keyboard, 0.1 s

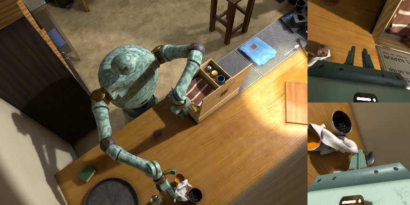R -109 1488 154, 49 65 -58, 28 -75 -61, 2. L -29 1401 593, 11 98 -14, 79 0 61, 22. Base. Camera 1650, -13 89 44, 99 15 0

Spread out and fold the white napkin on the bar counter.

R> r10 k1 x2
